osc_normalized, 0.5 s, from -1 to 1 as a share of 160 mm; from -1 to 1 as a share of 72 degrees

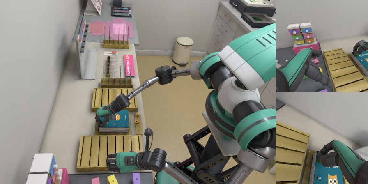R 619 -192 38, 1 1 -100, 92 -40 0, 0, tips 28 53 117, 22 57 124, 6 58 123, -11 43 56, -22 42 51. L 548 114 170, 0 -56 -83, -100 0 -1, 96, tips 15 12 123, 21 -106 124, 4 -106 125, -13 -107 122, -28 -104 102. Base. Camera 639 632 1001, -18 -73 -65, -98 16 9

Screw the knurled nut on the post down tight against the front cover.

[0.027, -0.012, 0.015, -0.001, -0.005, -0.002, 1.00, -0.001, 0.013, -0.006, -0.001, -0.014, -0.004, -0.005, -0.013, -0.007, 0.000, 0.000, 0.000, 0.000, 0.000, 0.000, 0.000, 0.000, 0.000, 0.000, 0.000, 0.000, -1.00, 0.000, 0.000, 0.000, 0.000, 0.000, 0.000, 0.000, 0.000, 0.000, 0.000, 0.000, 0.000, 0.000, 0.000, 0.000, -0.002, -0.001, 0.000]
